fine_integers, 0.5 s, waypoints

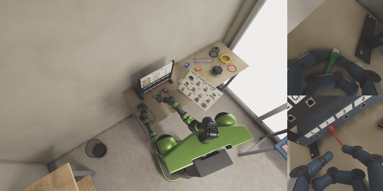R 679 49 970, 70 16 -69, -12 -94 -33, 0, tips 0 -12 146, 12 21 146, -12 -22 97. L 678 239 863, 71 16 -69, 51 -79 33, 0, tips 0 13 146, 12 -20 146, -12 22 97. Base. Camera -32 371 2552, 43 -11 -89, -34 -94 -5
67866,4906,96983,-26415,3440,-10674,0,0,-1230,14590,1151,2087,14618,-1152,-2184,9749,67849,23855,86300,26296,9640,11894,0,0,1277,14581,1151,-2005,14608,-1152,2157,9715,0,0,0

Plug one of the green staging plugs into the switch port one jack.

67928,4912,96933,-26419,3443,-10664,0,0,-1176,14663,1151,2076,14624,-1152,-2201,9676,67880,23822,86039,26313,9636,11833,0,0,1324,14509,1152,120,13998,-1152,2156,9696,14,0,2
